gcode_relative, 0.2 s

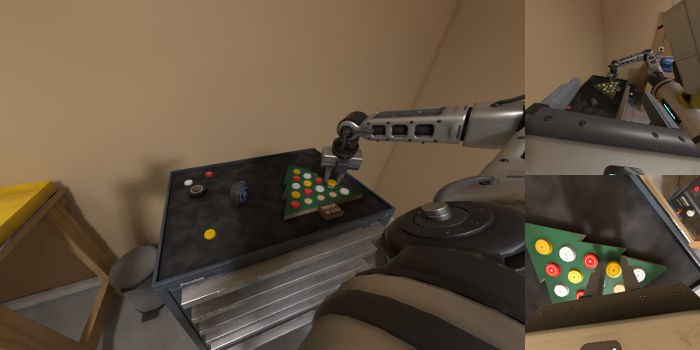R 310 -573 47, 15 -19 -97, -80 -59 0, 29. L 352 99 470, -9 -98 -18, -96 13 -25, 110. Base. Head -42 34. Camera 106 -60 401, 61 -55 -56, -67 -74 0

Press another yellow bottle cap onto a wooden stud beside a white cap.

T1 G91 G1 X-0.1 Y-0.7 Z-1.5 A0.0 B0.0 C0.0 S18.8
